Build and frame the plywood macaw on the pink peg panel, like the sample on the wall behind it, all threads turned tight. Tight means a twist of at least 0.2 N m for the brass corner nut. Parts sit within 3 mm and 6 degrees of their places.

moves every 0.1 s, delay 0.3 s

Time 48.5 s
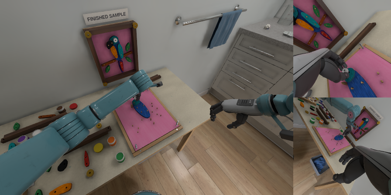C549 R574602310500600500423500564044t515517625i523575625m506576626e622583238 L487622359500600500550500413013t515469624i524441625m507439625e443583291 E500549

hold
L500501501
L500502502
L501504502
L501506501
L500509500
L500510500
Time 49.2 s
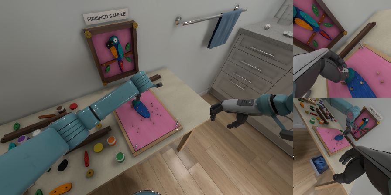C549 R574602310500600500423500564044t515517625i523575625m506576626e622584238 L487623360500600500549500413013t515469624i524441625m507439625e443584290 E500549

L500507500
L500502500
hold
hold
Lt500498500i500501500
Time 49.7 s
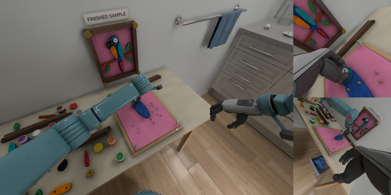C549 R574602311500600500423500564044t515517625i523575625m506576626e622584239 L487626360500600500549500413013t515469624i524441625m507439625e444585290 E500549

Lt500499500i500501500m500501500
Lt500501500i500499500m500499500
Lt500502500i500498500m500498500
Lt500503500i500497500m500497500
Lt500503500i500497500m500497500
Lt500504500
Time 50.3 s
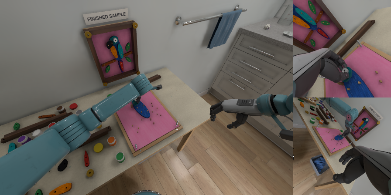C549 R574602310500600500423500564044t515517625i523575625m506576626e622584239 L487626360500600500549500413014t515469624i524440626m507439625e444585290 E500549

hold
L500497500t500504500
L500491500
L496480498t500501500i500498500
L489470494500502500500t500498500
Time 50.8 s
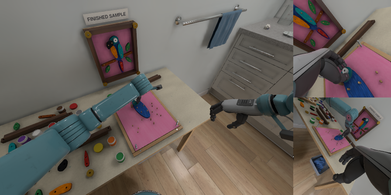C549 R574602310500600500423500564044t515517625i523575625m506576626e622584239 L487626360500600500549500413020t515472624i524437626m507436625e444585290 E500549

L478471488500504500500e471497501
L464481481500506500500m500499500
L455491476499506500500
L451497475499507501500
L451499475499507501500
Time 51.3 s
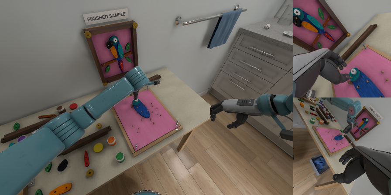C549 R574602310500600500423499564044t515517625i523575625m506576626e622584238 L483616357500600501547500412022t515473624i524435626m507435625e437583291 E500549

L451500474500507500500
L452501474500507500500e446496469
L452501474499508500500
L452500475499508500500
L451500475499507500500
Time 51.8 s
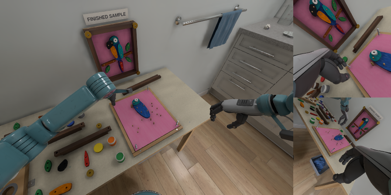C549 R574602310500600500423499564044t515517625i523575625m506576626e622584238 L458613344500600501536501407022t515472624i524435626m507435625e410587279 E500549

L451501474499507500500
L451500474500507500500
L451500475500507500500
L451500475500507500500
L451500475500507500500
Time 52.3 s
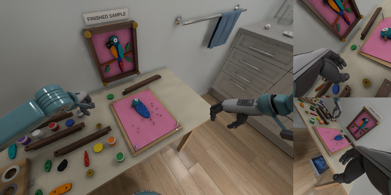C549 R574602310500600500423499564044t515517625i523575625m506576626e622583238 L432613331500600500522500402022t515472624i524435626m507435625e383578258 E500549

L452500475500507500500
L452499475499507500500e494408482
L452499475499508500500e504421487
L450499475500507500500
L451499474500507500500
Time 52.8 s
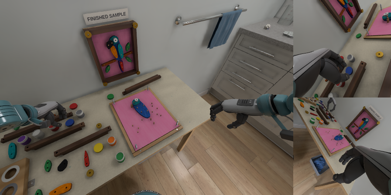C549 R574602310500600500423499564044t515517625i523575625m506576626e622584239 L406614317500600501509501400022t515472624i524435626m507435625e366543237 E500549

L451499474500508500500
L452500474500508500500
L452500474500507500500
L452500475500507500500
L452500475500508500500
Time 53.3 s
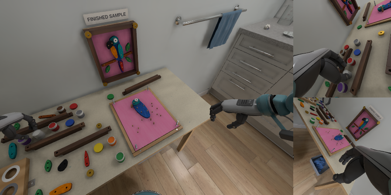C549 R574602311500600500423499564044t515517625i523575625m506576626e622584238 L381613304500600500495500400022t515472624i524435626m507435625e370513231 E500549

L453501474500508500500
L454505475499507500500
L455513476499506500500
L464519481500505500500
L478523489500503500500
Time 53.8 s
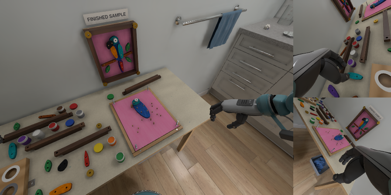C549 R574602311500600500423499564044t515517625i523575625m506576626e622584238 L355613290500600501481501402022t515472624i524435626m507435625e372509232 E500549

L490519495500502500500
L497510499
L500502500500500501500
hold
L500500500
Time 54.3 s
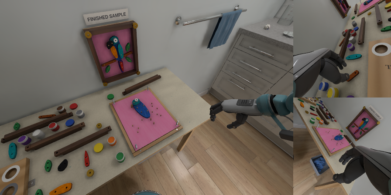C549 R574602311500600500423499564044t515517625i523575625m506576626e622584238 L339622282501600500474500404022t515472624i524435626m507435625e368521234 E500549

L500505500t500501500i500499500m500499500
L502513500
L503519500500501500500
L502522500
L500520500
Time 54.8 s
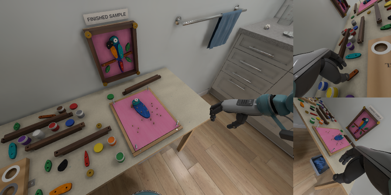C549 R574602311500600500423500564044t515517625i523575625m506576626e622584238 L339624282500600500474500404023t515472624i524435626m507434625e368522234 E500549

L500515500
L500510500
L500507500
L500504500
hold
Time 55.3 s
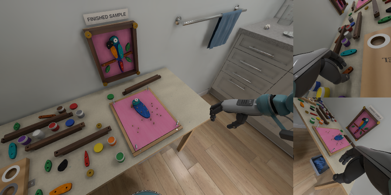C549 R574602311500600500423500564044t515517625i523575625m506576626e622584238 L340633282500600500473500404024t515473624i524434626m507434625e366530233 E500549

Li499499500
hold
hold
Lt500496500i500505500m500505500
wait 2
Lt500496500i500506500m500505500
hold
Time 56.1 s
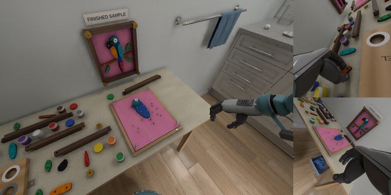C549 R574602311500600500423500564044t515517625i523575625m506576626e622584239 L340635282500600500473500404021t515472624i524435626m507436625e366532233 E500549

Lt500497500
Lt501500500i500502499m499500500
Lt501497499i499503499m499501499
L500501499
L500499499t500496499m500503499
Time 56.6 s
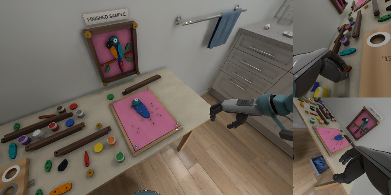C549 R574602311500600500423499564044t515517625i523575625m506576626e622584239 L340635282500600500473500404012t515468624i524441626m507441625e366532233 E500549

L500495499i500503499
L500490500
L500484500
L500478500
L500480500
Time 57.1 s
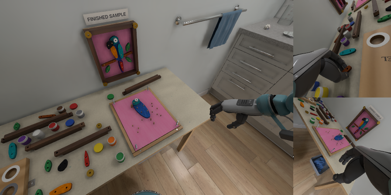C549 R574602311500600500423500564044t515517625i523575625m506576626e622584238 L340634282500600500473500404011t515468624i524442625m506442625e366531233 E500549

L500489500
hold
hold
L503487502
L509474504500498500500
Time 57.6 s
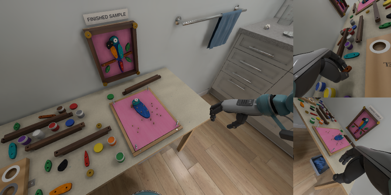C549 R574602311500600500423500564044t515517625i523575625m506576626e622584239 L340626282500600500473500404011t515468624i524442625m506442625e367523233 E500549

L523470509500496500500
L538476514500494500500
L547486518499493500500
L551494519499492500500
L552498520500492499500
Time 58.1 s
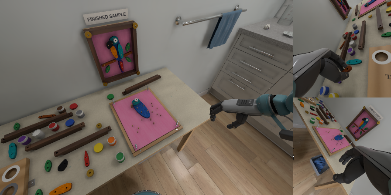C549 R574602311500600500423500564044t515517625i523575625m506576626e622584239 L347616284500600500477500403011t515468624i524442625m506442625e370514233 E500549

L552500520500492499500
L551501520500492500500
L551501519500492500500
L551500519500492500500
L551500520500492500500
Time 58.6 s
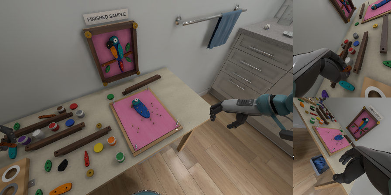C549 R574602311500600500423500564044t515517625i523575625m506576626e622584239 L374614295500600499491499400011t515468624i524442625m506442625e372508228 E500549

L551500521500491500500
L551500520500491500500
L551500520500492500500
L551500520500492500500
L551500519500492501500
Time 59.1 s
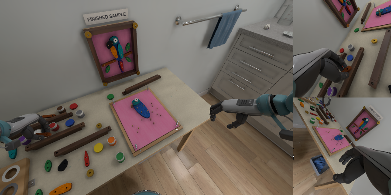C549 R574602311500600500423500564044t515517625i523575625m506576626e622584239 L401614305500600499506499400011t515468624i524442625m506442625e367527227 E500549

L551500519500492501500
L551500520500492500500
L551501520500491500500
L552501519500491500500
L552501519500492501500
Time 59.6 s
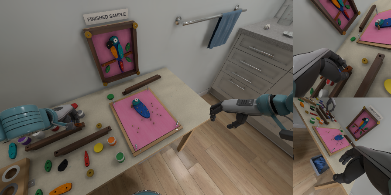C549 R574602311500600500423500564044t515517625i523575625m506576626e622584239 L428614316500600499521499402011t515468624i524442625m506442625e370558248 E500549

L552501519500492501500e554526545
L552500520500492500500
L552500520500492500500
L552500519500492500500
L552500519500492500500
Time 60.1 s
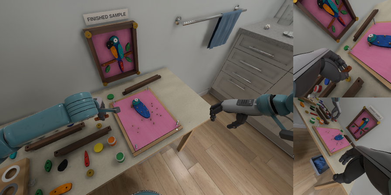C549 R574602310500600500423500564044t515517625i523575625m506576626e622584239 L455614326500600499536499407011t515468624i524442625m506442625e395580273 E500549

L552500520500492499500e557498523
L552500520500492499500e554488522
L552500519500492500500e552478523
L551501519501492500500e553476518
L550505519501492500500e554477511
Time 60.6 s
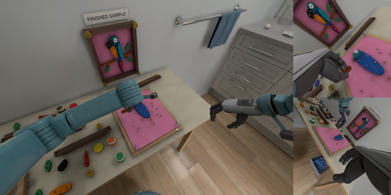C549 R574602310500600500423500564044t515517625i523575625m506576626e622583239 L483614336500600498550498413011t515468624i524442625m506442625e426584288 E500549

L546515517500493499500e552477506
L539525515500494499500e547479501
L523528510e531487498
L509525505501499499500e515496498
L501518501e504500500
